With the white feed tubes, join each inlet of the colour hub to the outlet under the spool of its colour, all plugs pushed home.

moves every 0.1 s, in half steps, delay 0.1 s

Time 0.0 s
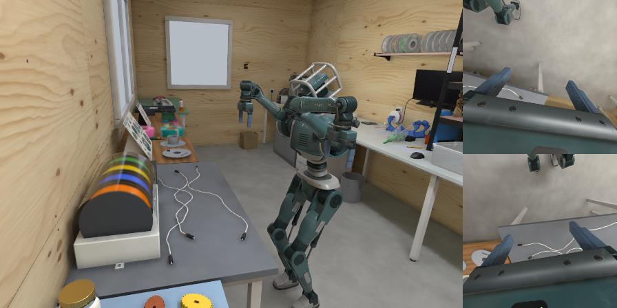C518 R522590656500600500537500407110e535548728 L606592512500600500537500407110e574550580

hold
B503501501
B511504503
B522507506
B533511510
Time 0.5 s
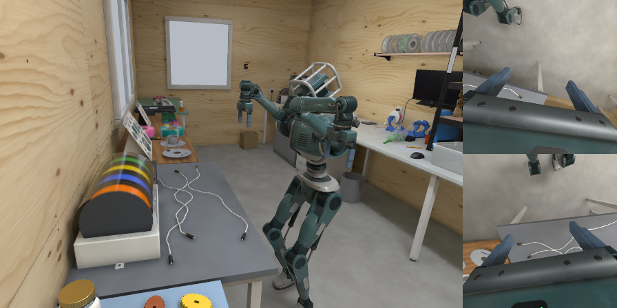C518 R520589654500600500538500407110e533548726 L605592511500600499538499407110e573550578

B542514513
B550517515
B556519516
B561521518
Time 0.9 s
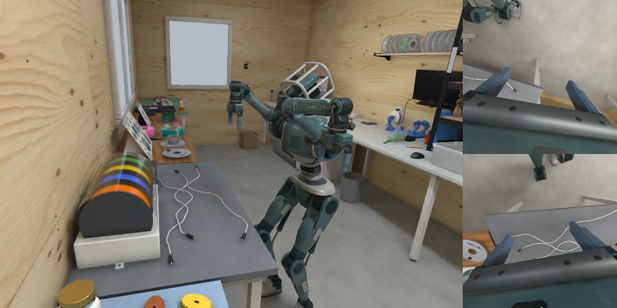C518 R505590636500600500541500409110e517548711 L596592497500600499541499409110e562550565

B564522519
B565523519
B562522518
B558520517
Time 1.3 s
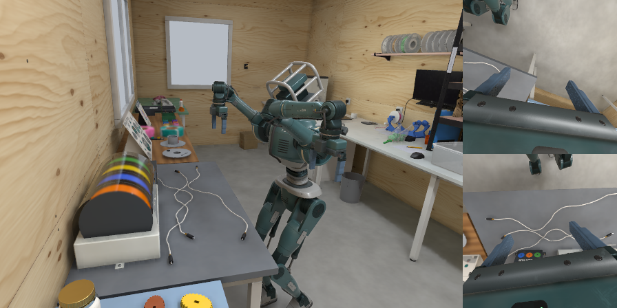C518 R484590610500600500546500411110e493548686 L583592476500600500546499411110e546550543

B554518516
B547516514
B538513512
B529510509
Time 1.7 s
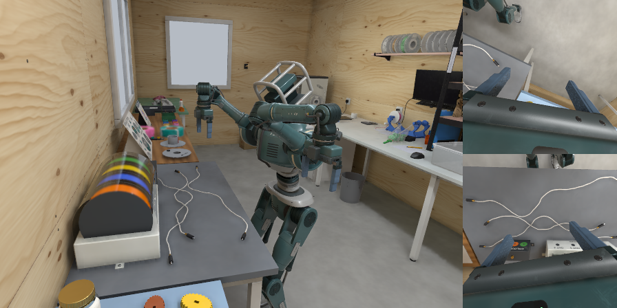C518 R469590588500600500550500414110e473548664 L573593459501600500550500414110e533550523

B518506505
hold
hold
hold
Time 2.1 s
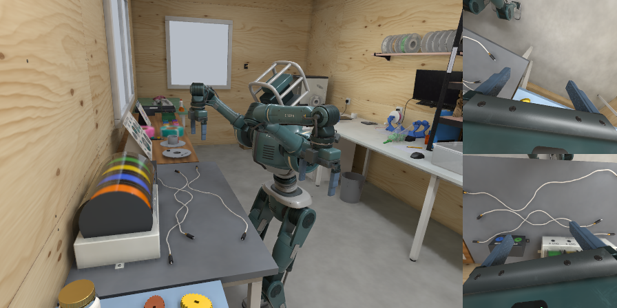C518 R464590582500600500551500414110e466548655 L570593453501600500551500414110e529550515

hold
hold
hold
hold
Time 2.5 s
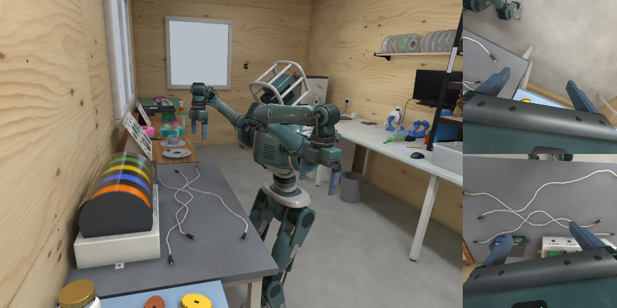C518 R465590582500600500551500414110e467548656 L571593454500600500551500414110e529550516

hold
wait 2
L502500500
L504502498500498498500
L510504496498498496500
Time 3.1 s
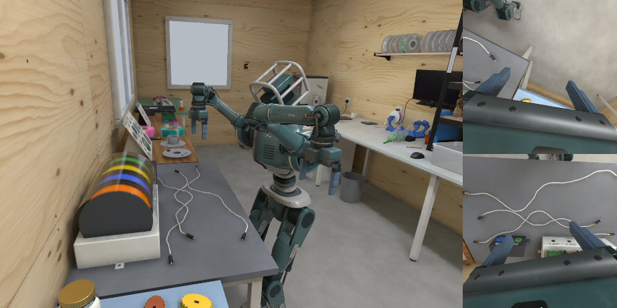C518 R465590582500600500551500414110e466548656 L571592454500600500551499414110e529550515

L514504495498496494500
L518506493498494494500e495516486
L524508491496494492500e493522482
L528508489496492488500e493524482
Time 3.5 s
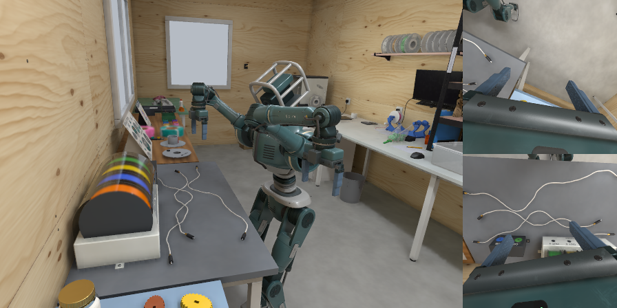C518 R465590583500600500551500414110e466548656 L574593453504600499554497416110e528552514

L534508489495490486500e493526482
L541506488495490484500e493532478
L545506488493490482500e493536476
L549504486493490480500e493540474
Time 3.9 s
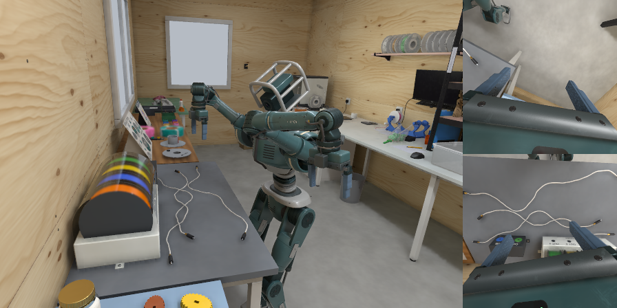C518 R465590583500600500551500414110e466548656 L581595451514599496558488420110e527558509

L554500488493488478500e495544472
L558496488491486474500e495552470
L560490490489486470500e495558470
L562484490489488468500e499556470
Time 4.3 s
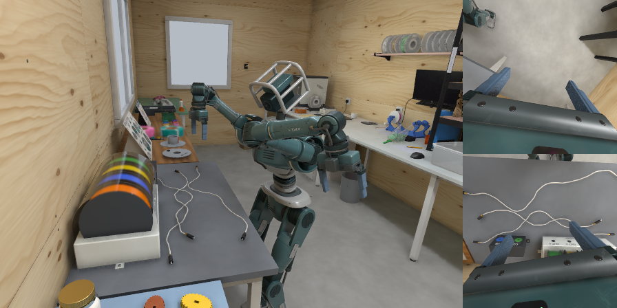C518 R465590583500600500551500414110e466548656 L591595449528596493562476425110e526567503

L564478492489488464500e501562470
L564470494487488461500e503568470
L560460496486490457500e507574470
L556450498486490455500e513574470
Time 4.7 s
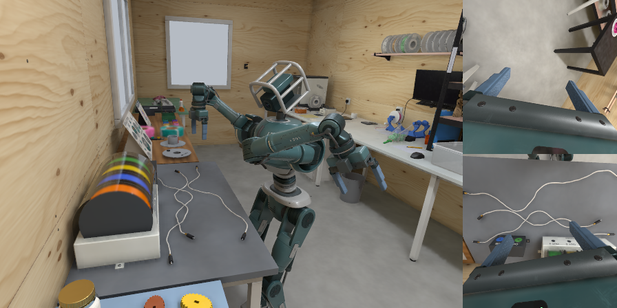C518 R465590582500600500551500414110e466548656 L606590447555583489559452435110e526580497

L550440500486492451500e517578471
L540430502486494447500e523582473
L528420503486496443500e529588475
L512412504486496441500e535586477
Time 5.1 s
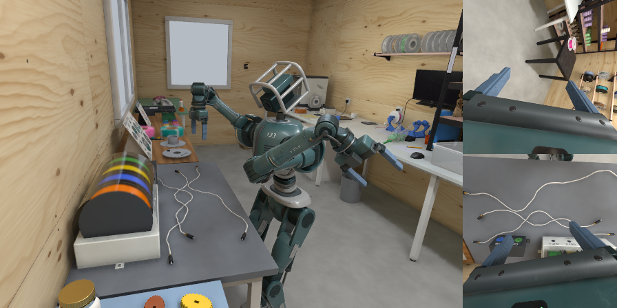C518 R465590582500600500551500414110e467548656 L616580447578561486544431443110e530596491

L494406504486498437500e539584481
L476402503486502435500e547586484
L454404502487506431500e557588486
L430406501487508429500e560584490
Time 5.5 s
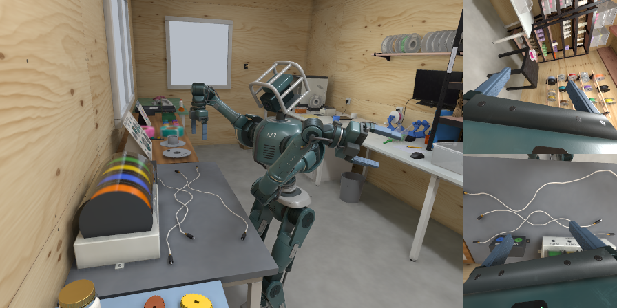C518 R465590583500600500551500414110e466548656 L616558448597514482504412452110e538614487

L404414500489510426500e566580495
L378426501491512424500e576576495
L356440504493512420500e588570493
L341454514497506418500e605552484
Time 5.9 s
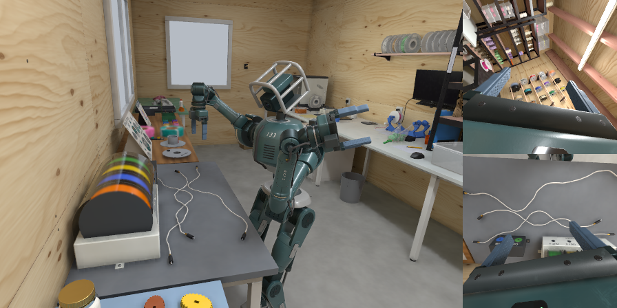C518 R465590582500600500551500414110e466548656 L596539448589461476454420461110e552632485

L353468522499494424500e613522472
L385480528498480438500e612492462
L409490529496472448500e606470460
L417504525496466452500e604456462
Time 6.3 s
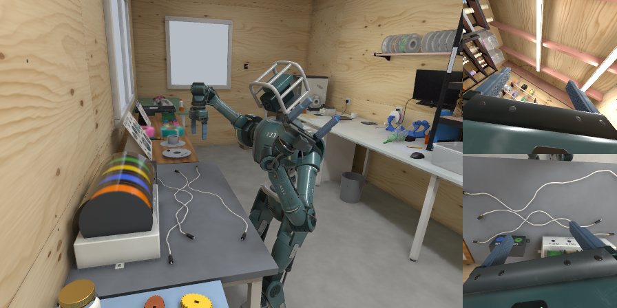C518 R465590582500600500551500414110e466548656 L566532452556420478421455459110e574637481

L417518521496462452500e599448468
L409536523494454450500e587442473
L399550534488446452500e557448480
L392560550481440461500e519466487
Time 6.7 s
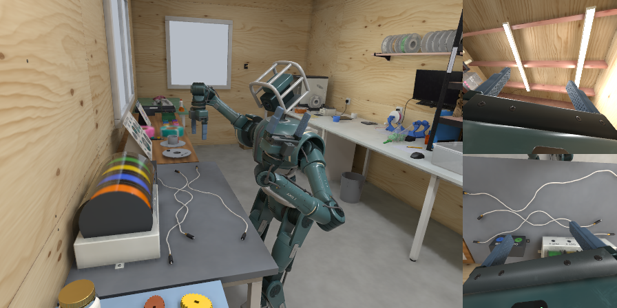C518 R465590582500600500551500414110e466548656 L550534456532406491422479441110e595627474

L387566568475438471500e488482492
L387572580467440477500e474488493
L393580588461444480500e472490493
L400590592455446484500e472488493
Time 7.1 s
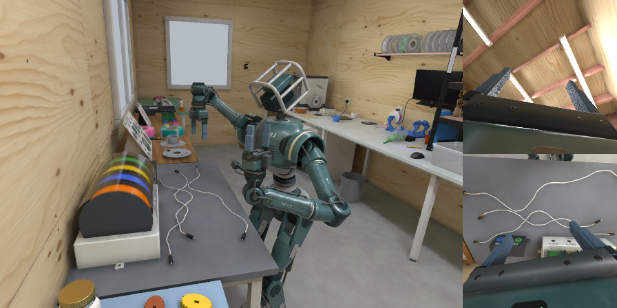C518 R465590582500600500551500414110e466548656 L523550469502401517455484412110e594622472

L408600597450450490500e472486493
L418610595446456494500e472484493
L430618593442460498500e472486495
L445626588438466502500e474482495
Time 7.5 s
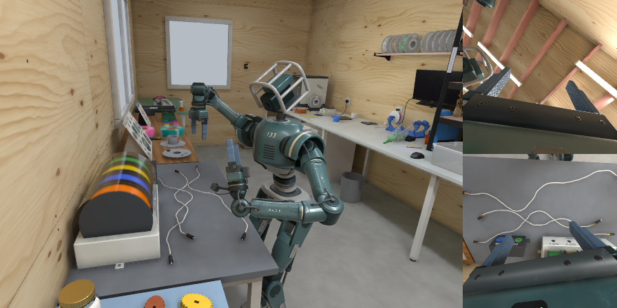C518 R465590583500600500551500414110e466548656 L503571489482413546486455412110e588620470

L459634580436472506500e474482495
L469638577432480511500e472480495
L477632581425490521500e458474494
L479604587421504533500e438466498
